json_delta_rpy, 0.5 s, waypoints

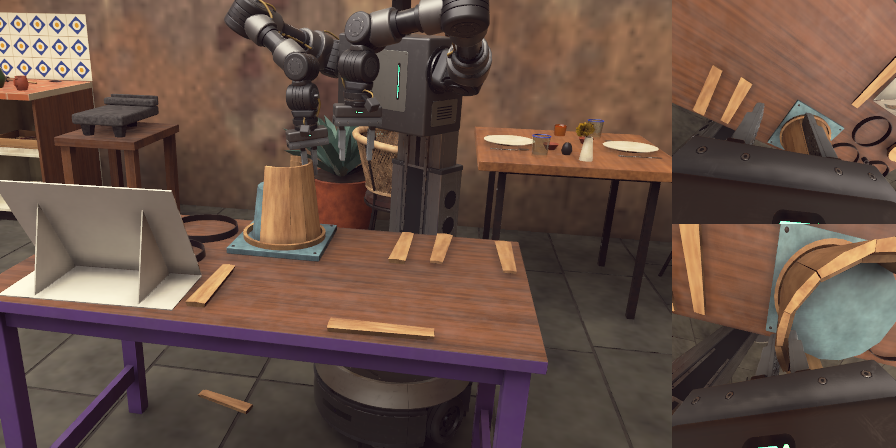R 373 -24 946, -10 6 -99, 87 -48 -11, 13. L 451 231 1048, 0 0 -100, 82 -57 0, 54. Base. Camera 1495 1272 1380, -65 -69 -33, -73 68 2

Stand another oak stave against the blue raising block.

{"right": {"position": {"x": 1.3, "y": -0.2, "z": -1.8}, "rotation": {"roll": 0.1, "pitch": -0.3, "yaw": -0.1}, "grip": 0.22}, "left": {"position": {"x": 0.1, "y": -0.1, "z": 0.0}}}
